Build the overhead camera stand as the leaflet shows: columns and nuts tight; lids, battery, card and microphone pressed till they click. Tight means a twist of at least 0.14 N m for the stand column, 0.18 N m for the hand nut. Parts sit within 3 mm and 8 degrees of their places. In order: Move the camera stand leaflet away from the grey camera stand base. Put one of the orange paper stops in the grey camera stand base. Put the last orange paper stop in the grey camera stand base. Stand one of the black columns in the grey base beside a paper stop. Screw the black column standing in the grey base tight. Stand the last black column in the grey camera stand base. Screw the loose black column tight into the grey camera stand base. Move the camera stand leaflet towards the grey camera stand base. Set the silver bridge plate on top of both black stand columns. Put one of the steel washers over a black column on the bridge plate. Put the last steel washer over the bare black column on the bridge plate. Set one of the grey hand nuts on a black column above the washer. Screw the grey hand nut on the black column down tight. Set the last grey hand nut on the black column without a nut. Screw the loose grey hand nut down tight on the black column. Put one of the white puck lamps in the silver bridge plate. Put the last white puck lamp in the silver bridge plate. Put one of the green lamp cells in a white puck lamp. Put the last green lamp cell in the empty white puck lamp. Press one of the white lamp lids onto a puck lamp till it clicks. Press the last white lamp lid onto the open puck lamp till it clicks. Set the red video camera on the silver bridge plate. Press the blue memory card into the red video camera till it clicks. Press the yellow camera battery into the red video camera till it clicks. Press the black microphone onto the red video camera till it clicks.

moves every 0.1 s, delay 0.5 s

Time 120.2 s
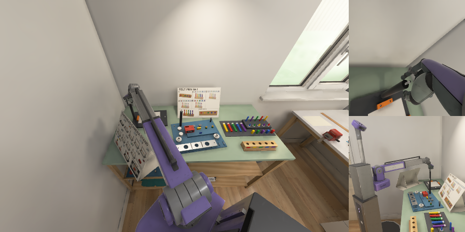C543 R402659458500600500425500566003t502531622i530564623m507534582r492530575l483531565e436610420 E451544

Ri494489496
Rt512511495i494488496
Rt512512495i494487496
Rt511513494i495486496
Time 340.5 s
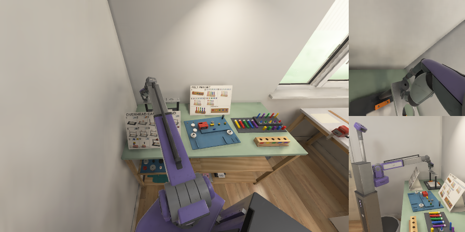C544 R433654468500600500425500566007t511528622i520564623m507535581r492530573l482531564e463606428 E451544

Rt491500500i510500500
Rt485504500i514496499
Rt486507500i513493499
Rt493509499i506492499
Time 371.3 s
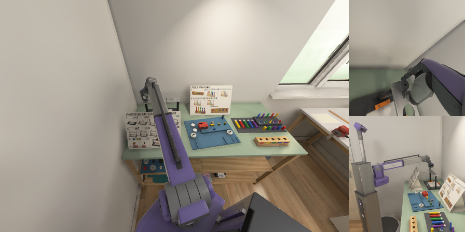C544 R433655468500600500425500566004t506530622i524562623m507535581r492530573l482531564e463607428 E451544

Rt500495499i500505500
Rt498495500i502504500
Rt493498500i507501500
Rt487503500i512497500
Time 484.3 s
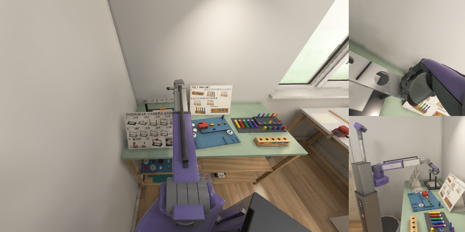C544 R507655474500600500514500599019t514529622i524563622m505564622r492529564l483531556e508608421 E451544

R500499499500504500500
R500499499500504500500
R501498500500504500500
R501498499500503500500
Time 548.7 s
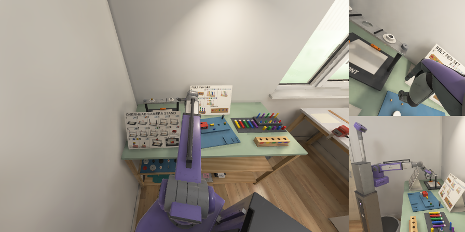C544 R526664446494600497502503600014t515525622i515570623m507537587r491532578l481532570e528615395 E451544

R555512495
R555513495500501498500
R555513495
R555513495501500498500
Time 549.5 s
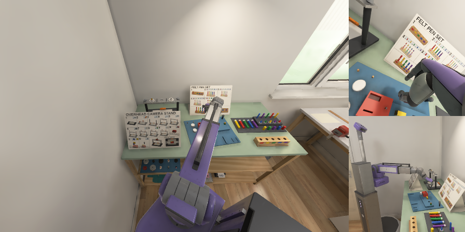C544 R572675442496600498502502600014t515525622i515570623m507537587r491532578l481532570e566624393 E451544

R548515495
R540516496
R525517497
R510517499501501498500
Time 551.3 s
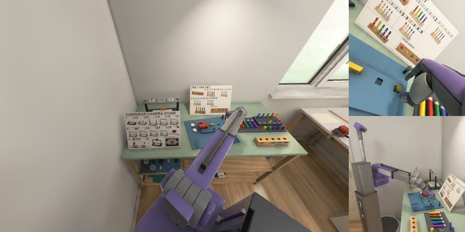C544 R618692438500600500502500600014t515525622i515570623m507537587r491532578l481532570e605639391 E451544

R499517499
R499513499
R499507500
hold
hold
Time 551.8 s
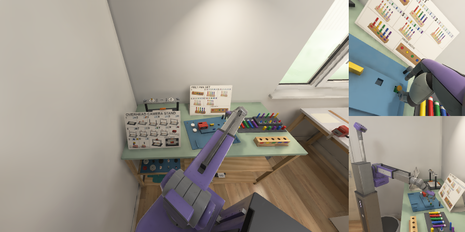C544 R617693438500600500502500600014t515525622i515570623m507537587r491532578l481532570e604640391 E451544

R499499499
hold
hold
Rt500503500i500495500
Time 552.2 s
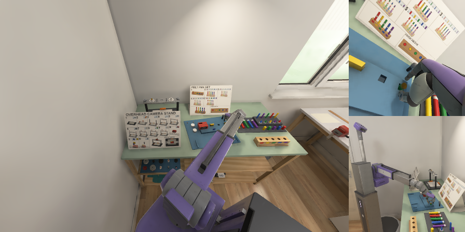C544 R617699438500600500502500600014t515525622i515570623m507537587r491532578l481532570e604645391 E451544

Rt500506499i500492499
Rt500506499
Rt500505500i500495500
Rt500504500
Rt500504500i500497499
Rt500502500i501496499
Rt500503499i500497500l501500500
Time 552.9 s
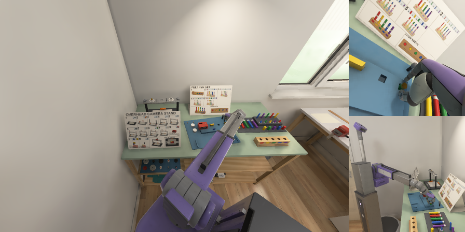C544 R617699438500600500502500600009t515527622i515566623m507537587r491532578l481532570e604645391 E451544

Rt501508497i501493499m500499498r500499497l501500498
Rt502512495i502489497m500498496r500499496l502499496
Ri502488497m500498496r500499496
Rt501512496i502487496m500498496r500499496l502500496
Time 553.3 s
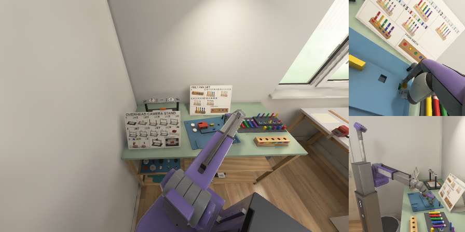C544 R617699438500600500502500600002t515532622i516561622m507537587r491532578l481532570e604645391 E451544

Rm500498496r500499496l502500496
Rm500499496r500499496l501499496
Ri502489497m500499496r500499496l501499496
Rt502513496m500499496r500499496l500499496
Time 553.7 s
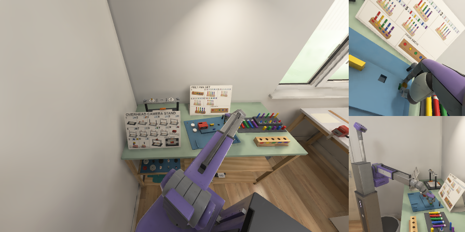C544 R617699438500600500502500600000t515533622i516560622m507536585r491531576l482532568e604645391 E451544

R499494500m500499496r500499496
R499485500t502512496m500499496r500499496l500500498
R492475501i501487496m500499496r500500496l501501498
R480469505
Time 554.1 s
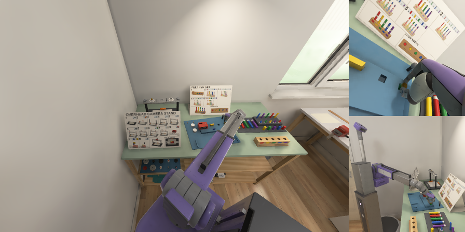C544 R617699438500600500502500600000t515533622i516559622m507533580r492530572l484531563e604645391 E451544

R466468509m500500497r500500497l500501499
R457470511
R451474512i502488497m500501498r500500497
R449476513
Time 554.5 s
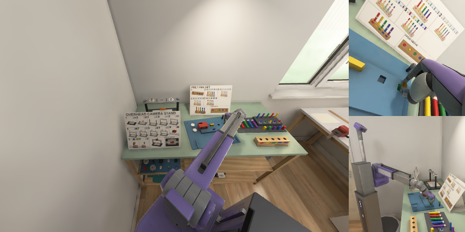C544 R617697438500600500502500600000t515534621i517560622m507532575r492528568l483530559e604643391 E451544

R449477514
R449477514
R449477513
R448477513
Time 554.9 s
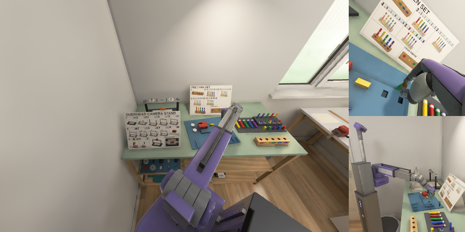C544 R606684441500600500502500600000t515534622i516560622m507532571r492528565l483531556e594632393 E451544

R449477513
R450478513
R449477514
R449477513
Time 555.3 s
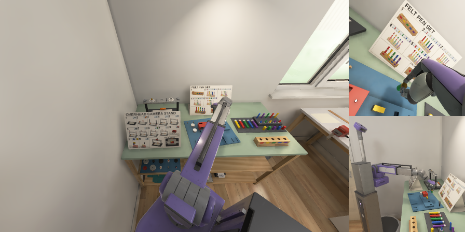C544 R585675447501600500502500600000t515533622i516559622m507533570r492528564l483531556e576624397 E451544

R449476513
R450477513
R450477513
R449477514
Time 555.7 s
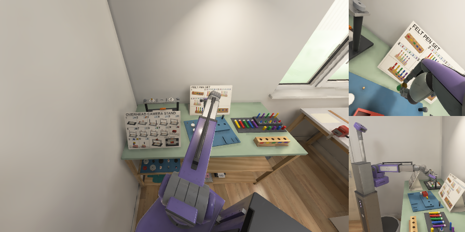C544 R564666453501600500502500600000t515533622i516559622m507533570r492528564l483531556e558616402 E451544

R449477513
R449477513
R449478513
R449478514
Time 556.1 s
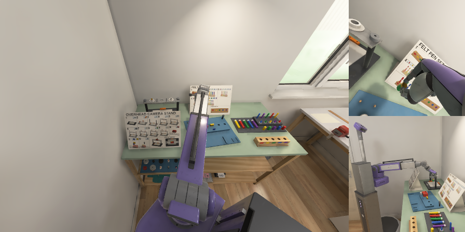C544 R544657458501600500502500600000t515533622i516559622m507533570r492528564l483531556e541609406 E451544

R449479513
R449480513
R454489512
R462503510
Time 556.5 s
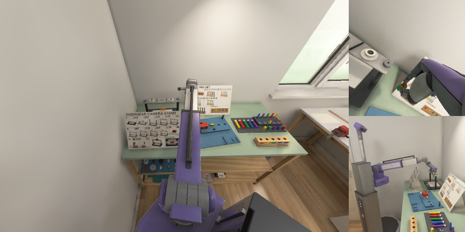C544 R523648464501600500502500600000t515533622i516559622m507533570r492528564l483531556e523601412 E451544

R476514506
R489519502
R498516499
hold
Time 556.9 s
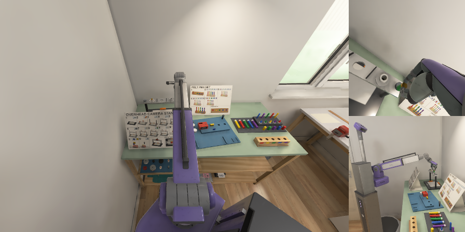C544 R502639470501600500502500600000t515533622i516559622m507533570r492528564l483531556e506594417 E451544

hold
hold
hold
hold
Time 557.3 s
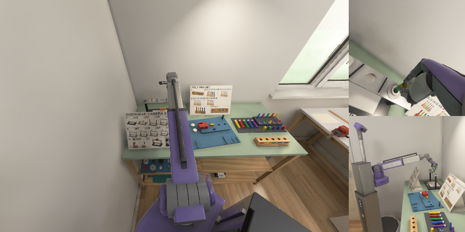C544 R491643473501600500502500600000t515533622i516559622m507533570r492528564l483531556e497597421 E451544

hold
R501499499
hold
Rt503513496
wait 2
Ri501490497l501500503
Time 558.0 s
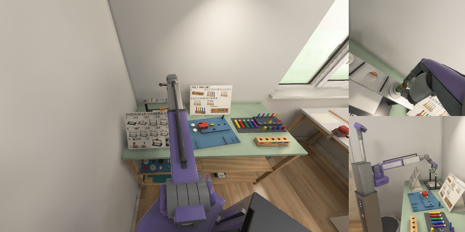C544 R491645473500600500502500600000t515533622i516559622m507533570r492528564l483531556e497599420 E451544

hold
hold
Rt501512496
Ri502488497
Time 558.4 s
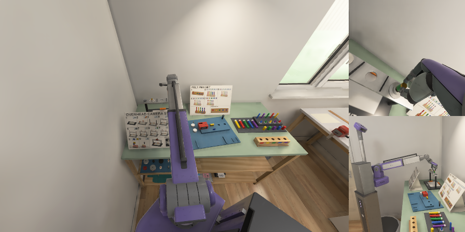C544 R492645473500600500502500600000t516533622i516559622m507533570r492528564l483531556e497599420 E451544

hold
hold
hold
hold
R501500499
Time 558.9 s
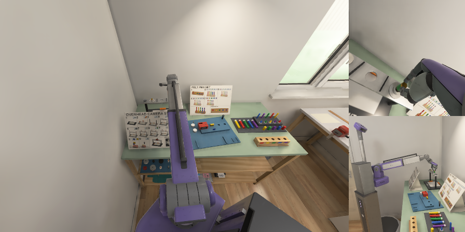C544 R492645473500600500502500600000t516534622i516560622m507533570r492529565l483531557e497599420 E451544

R501502498
R501503498
R501502498
R501501499
R500501499
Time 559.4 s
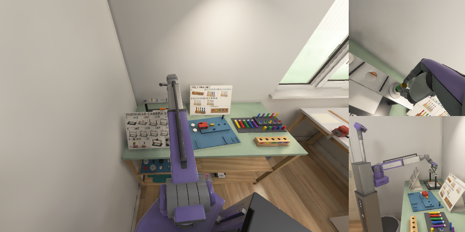C544 R492645473500600500502500600000t516533622i516559622m507533570r492529565l483531557e497599420 E451544

R500501499
R500501499
R500502499
R500503499
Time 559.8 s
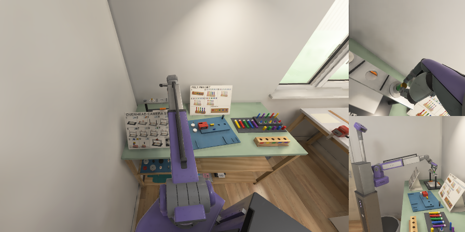C544 R492647473500600500502500600000t516533622i516559622m507533570r492529565l483531557e497600420 E451544

R500504499
R500504499
R500505499
R500505499
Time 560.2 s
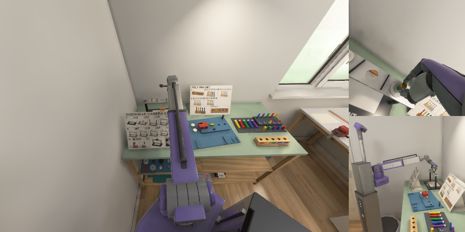C544 R492648472500600500502500600000t516533622i516559622m507533570r492529565l483531557e497601420 E451544

R500504499
R501504500
R501504500
R500504499
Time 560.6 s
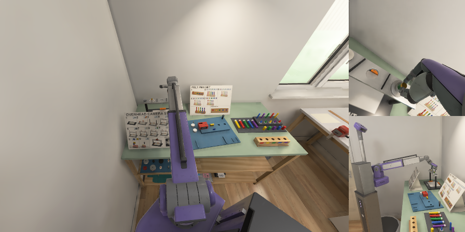C544 R492649472500600500502500600000t516533622i516559622m507533570r492529565l483531557e497602420 E451544

R500503499
R500501499
R500499499t501508498l499499502
hold
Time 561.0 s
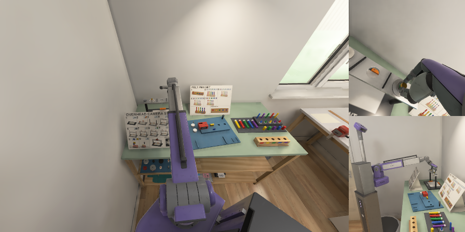C544 R492652473500600500502500600000t516533622i516559622m507533570r492529565l483531557e497604420 E451544

hold
Ri501490497l501500502
Rt501510497
hold
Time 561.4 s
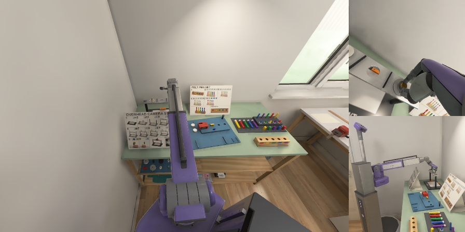C544 R492653473500600500502500600000t516533622i516559622m507533570r492529565l483531557e497605420 E451544

Rt501507498i501494499
Rt500502500i500498500r500500499l500500501
Rt500499500i500501500r500500499l500500499
Rr499500500l500500499
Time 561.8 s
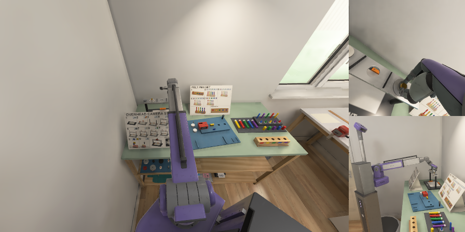C544 R492653473500600500502500600000t516531623i516558622m507533570r492529564l482530559e497605420 E451544

Rt500499500r499500500l501500500
Rt500499500i500501500r500500501
Rt500496500i499503501
Rt500493499i499509501m500501506r500500503l501500503
Rt500493499i499510501m500502507r500501506l501500505
Rt500497499i500506500m500502508l501502508
Rt500501500i500502500m500500508r499503506l501501505
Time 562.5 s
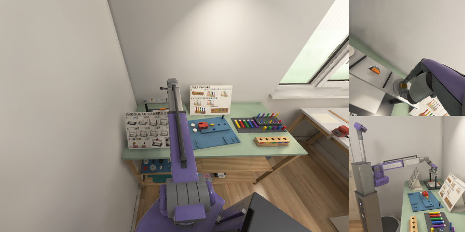C544 R492653472500600500502500600001t515530623i516560622m507533570r492528564l481530558e497605420 E451544

Rm500500507r499502505
R500497500m499501505r499501503l500501502
R500487499r500501503l500501502
R500480499m500501503r500500502l500501502
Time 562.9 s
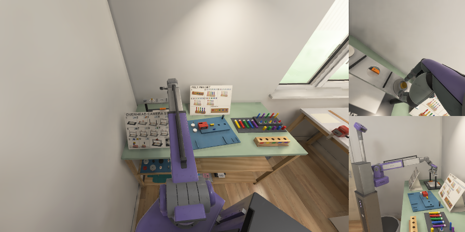C544 R492653472500600500502500600013t515523622i515569623m507534576r492529569l482530563e497605420 E451544

R500484499m500501503r500500502l501501502
Rm500501502l500501502
Rr500500501l500501502
hold
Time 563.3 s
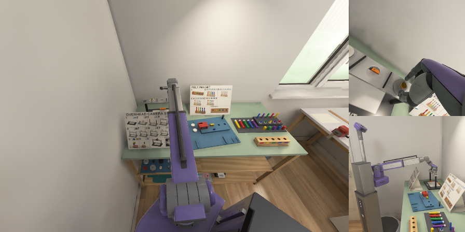C544 R492652473500600500502500600013t515525622i515570623m506535584r491531575l482531567e497605420 E451544

hold
Rt499499500i500502500m500501501
Rt499491501i501511500m499506508
Rt499478502i503522499m498522527
Rt500470500i506527497m499549534
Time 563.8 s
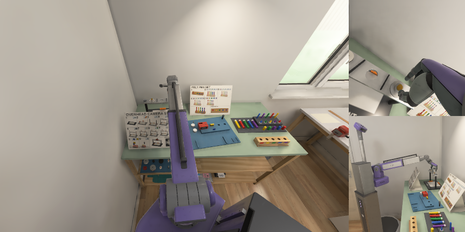C544 R492647473500600500502500600013t515525622i515570623m506536587r492532578l482533570e497601420 E451544

Ri506522496m500559524
Rt501485498i505513497m502540510
Rm502523500
Rt500497499m501509499
Ri501500500m500504499
R506497495500499500500t500503499i500496501m500497499
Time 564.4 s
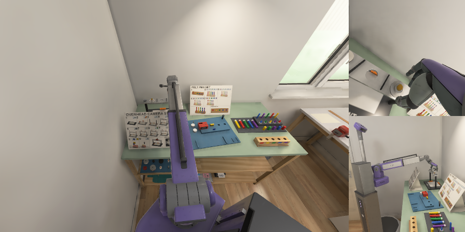C544 R492647473500600500502500600056t514505624i518591622m504560615r492532578l482533570e497601420 E451544

R515495488500496500500t500507500i500493502m500492500
R525496481500493500500t500509500i500491503m500490500
R534498475500492500500t500510500i500493502m500489500
R538501472500492500500t500511500i500494502m500489500
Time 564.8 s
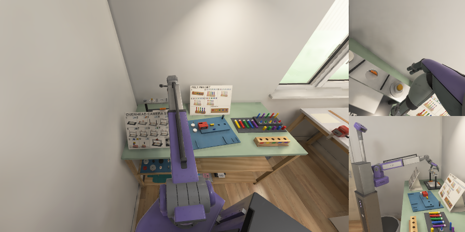C544 R492647473500600500502500600093t515490622i523604619m506604623r492532578l482533570e497601420 E451544

R538501471500492500500t500511500i500493501m500489500
R538502471500491500500t500510500i500491501m500490500
R539502470500491500500t500508500m500495500
R539502470499492500500i500494500m500497500
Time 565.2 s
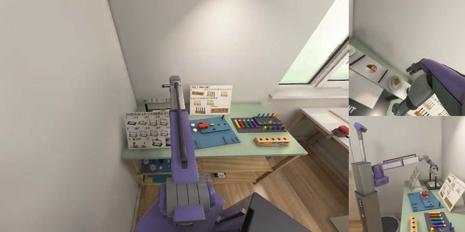C544 R497646469500600500497500600085t515497622i524597621m506597623r492532578l482533570e503600416 E451544

R538501471499492500500t500498500i500496500
R537504472499491500500t500499500i500496500
R538508472500491500500t500501500
R533516475500490500500t500501500i500499500m500498500
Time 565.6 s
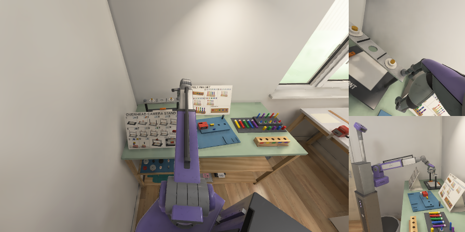C544 R513647457500600501485499599060t515510622i524588623m506583623r492532578l482533570e519601405 E451544

R528527479499489500500t500506499i500496500m500496499r500499498l501499499
R521537485499489500500t499500500i501500500m500499500r499500500l501500501
R514543490499490500500t499500500i500501500m500501500r500500501
R507546494500490499500m500502500r500500501
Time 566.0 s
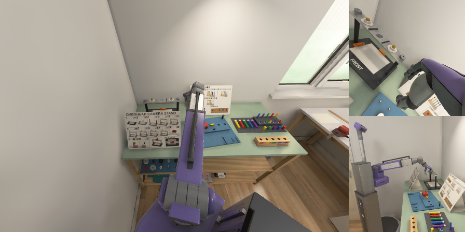C544 R529648445500600500472500596053t515513622i523581623m506580623r492532578l482533570e535602395 E451544

R503547497500491499500
R500548498500491500500
R500546499500492500500
R500543499500492500500
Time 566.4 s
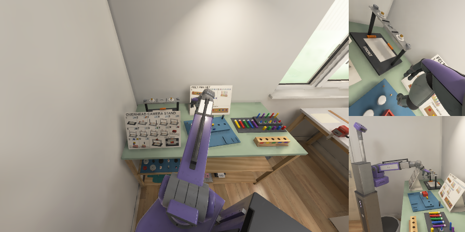C544 R540659437500600500458500591047t515517622i524578623m506578623r491531577l482532569e547611389 E451544

R500537500500493500500
R499528500500495500500
R499520500500497500500
R500512499
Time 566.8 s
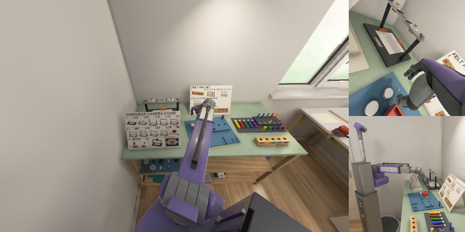C544 R542678435500600500446500584050t515515622i524580623m506580623r491531579l482532570e551627390 E451544

R500505499
hold
hold
hold
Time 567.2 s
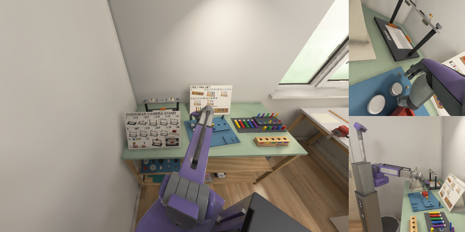C544 R542694435500600500438500579050t515515622i524580623m506580623r491531579l482532570e553640392 E451544

hold
hold
hold
R499507500
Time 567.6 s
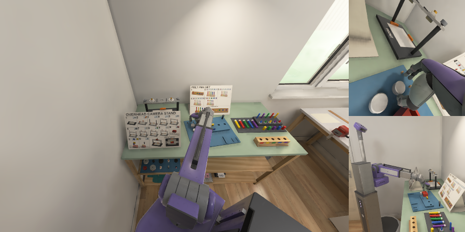C544 R542697435500600500438499578050t515515622i524580623m506580623r491531579l482532570e554643392 E451544

R500515500
R500517500
R500514500
R499507500
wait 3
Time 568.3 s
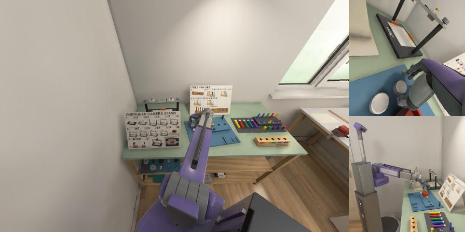C544 R542700435500600500437500578050t515515622i524580623m506580623r491531579l482532570e554645393 E451544

Rt500504500i500497500m500497500
Rt500505500i500496500m500496500
Ri500496500m500496500
Ri500495500m500496500
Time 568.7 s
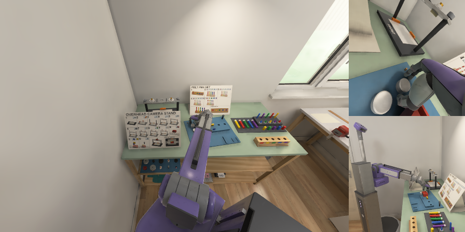C544 R542704435500600500438499578050t515515622i524580623m506580623r491531579l482532570e554649393 E451544

Ri500494500m500496500
Rt500502500i500494500m500496500
Rt500504500i500494500m500496500
Rt500504500i500494500m500496500
Rt500501500m500496500
Rt500499500i500499500m500496501
